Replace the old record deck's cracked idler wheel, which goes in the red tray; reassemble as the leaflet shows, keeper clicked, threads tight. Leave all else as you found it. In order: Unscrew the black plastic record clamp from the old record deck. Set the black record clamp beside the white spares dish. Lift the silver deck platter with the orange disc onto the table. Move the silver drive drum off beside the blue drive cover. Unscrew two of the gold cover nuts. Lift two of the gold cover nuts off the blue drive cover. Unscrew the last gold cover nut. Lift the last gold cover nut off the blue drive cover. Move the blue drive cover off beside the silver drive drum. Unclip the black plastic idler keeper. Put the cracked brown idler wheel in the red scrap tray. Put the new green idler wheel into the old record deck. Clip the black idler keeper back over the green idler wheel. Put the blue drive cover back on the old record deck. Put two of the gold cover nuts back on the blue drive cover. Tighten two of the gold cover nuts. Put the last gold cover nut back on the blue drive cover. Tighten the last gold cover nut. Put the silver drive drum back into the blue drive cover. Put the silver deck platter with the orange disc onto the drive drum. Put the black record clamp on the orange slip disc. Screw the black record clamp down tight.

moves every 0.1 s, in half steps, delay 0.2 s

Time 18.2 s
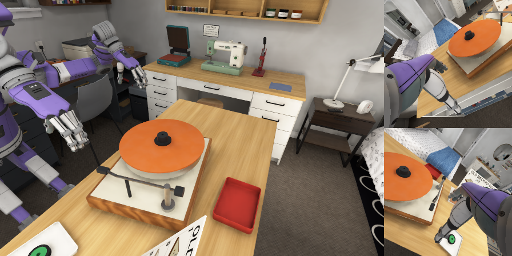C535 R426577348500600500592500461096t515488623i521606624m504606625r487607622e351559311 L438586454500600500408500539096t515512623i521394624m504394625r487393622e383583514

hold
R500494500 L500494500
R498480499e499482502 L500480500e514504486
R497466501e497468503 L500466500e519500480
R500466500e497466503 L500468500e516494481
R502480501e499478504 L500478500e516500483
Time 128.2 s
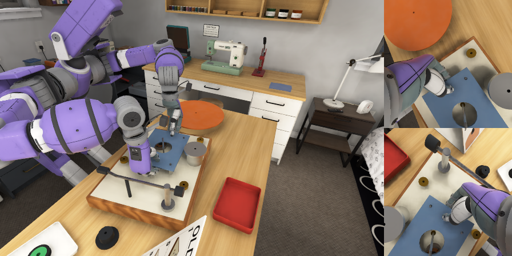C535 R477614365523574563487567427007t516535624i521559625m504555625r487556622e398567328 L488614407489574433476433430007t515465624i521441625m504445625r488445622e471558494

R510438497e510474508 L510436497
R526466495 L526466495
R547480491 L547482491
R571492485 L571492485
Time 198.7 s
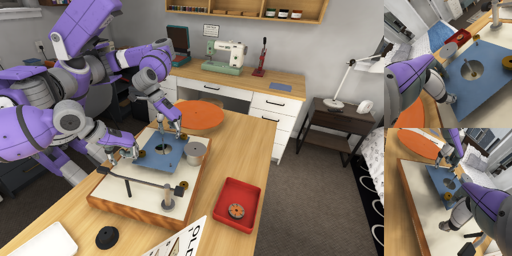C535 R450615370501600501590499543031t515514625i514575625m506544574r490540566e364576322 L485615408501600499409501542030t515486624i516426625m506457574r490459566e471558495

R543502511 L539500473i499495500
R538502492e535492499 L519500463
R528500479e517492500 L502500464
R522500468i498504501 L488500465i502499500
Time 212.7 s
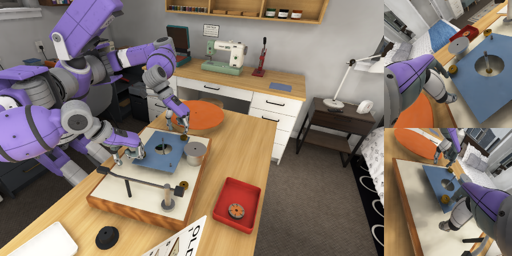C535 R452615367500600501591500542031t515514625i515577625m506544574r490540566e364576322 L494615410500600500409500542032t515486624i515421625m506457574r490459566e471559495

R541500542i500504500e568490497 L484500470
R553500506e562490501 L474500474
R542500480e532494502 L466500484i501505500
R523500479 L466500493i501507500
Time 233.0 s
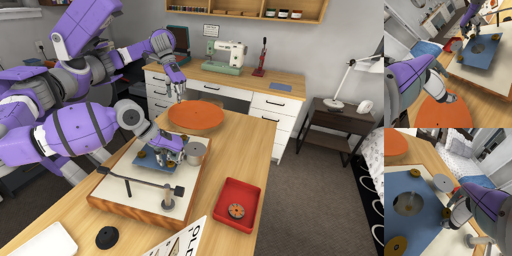C535 R489615365499600500598501518029t515516624i515577625m506544568r490542560e399574327 L487594441500600500435500576032t516486624i515421626m506456574r490460566e460558533

Rr500499504
R496500505m500500503r500499503
R478500521
R462500534
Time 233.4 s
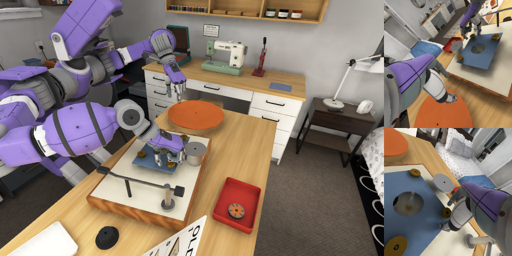C535 R489615366499600500598501518032t515514624i515579625m506544574r490541565e399574327 L487594441500600500435500576032t516486624i515421626m506456574r490460566e460558533

R461500517
R471500491
R493500475500500500500
R513500473
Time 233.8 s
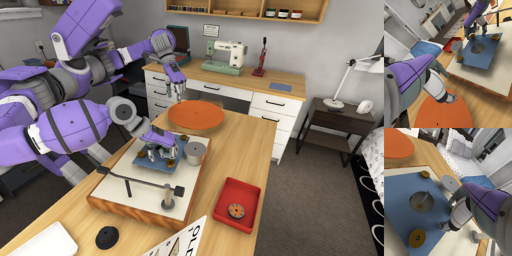C535 R481615369500600500598500518032t515514624i515579625m506544574r490540566e394574325 L487594441500600500435500576032t516486624i515421626m506456574r490460566e460558533

R515500467
R506502464
R489502463i497495500 L499500497
R473500470i498491500
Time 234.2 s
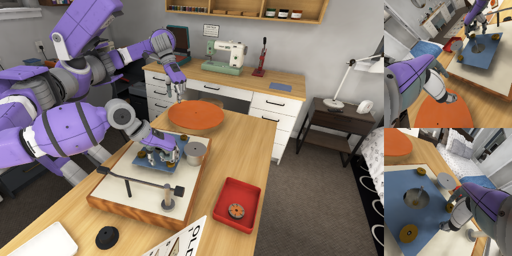C535 R484615364500600500598500518036t515514624i516586625m506544574r490540566e393575325 L487594441500600500435500576032t516486624i515421626m506456574r490460566e460558533

R457500485i499488500
R449500503i501487500
R466500536i502490500
R494500558i501500500e520490504
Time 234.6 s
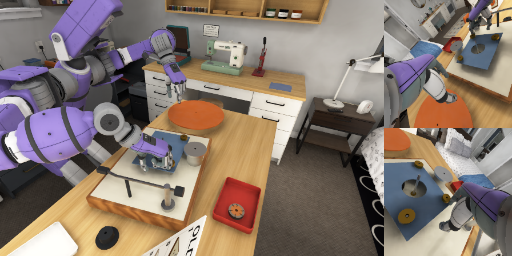C535 R476615360500600500598500517032t515514624i514577625m506544574r490540566e385575323 L487594441500600500435500576032t516486624i515421626m506456574r490460566e460558533

R525502545i501504500
R544500514
R541500489
R531498476
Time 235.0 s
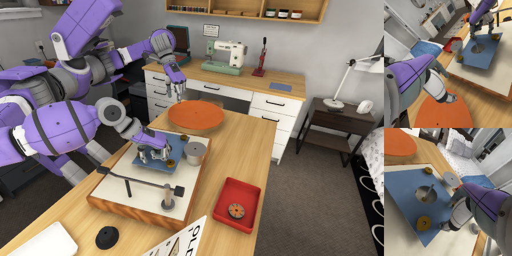C535 R479615368500600500598500518032t515514624i515578625m506544574r490540566e392574325 L487594441500600500435500576032t516486624i515421626m506456574r490460566e460558533

R517500468i498503500
R505502461
R489502463i497497500
R474500468i498493500
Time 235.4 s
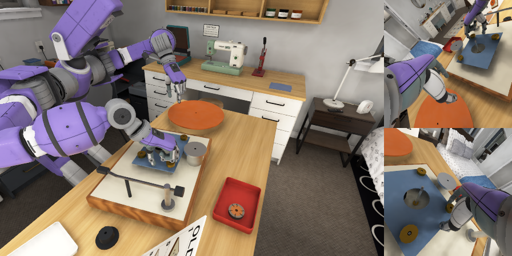C535 R484615364500600500598500519036t515514624i516586625m506544574r490540566e393574325 L487594441500600500435500576032t516486624i515421626m506456574r490460566e460558533

R457500485i499490500
R447500502i501488500
R464500535i502489500
R492500557i501497500
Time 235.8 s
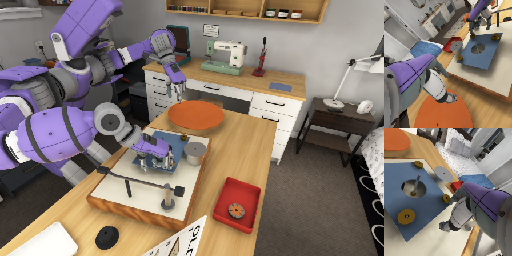C535 R476615360500600500598500517033t515514624i513579625m506544574r490540566e385575323 L487594440500600500435500576032t516486624i515421626m506456574r490460566e460558533

R523502544i501502500e538490507
R543502515
R541498490i500503500
R531498476
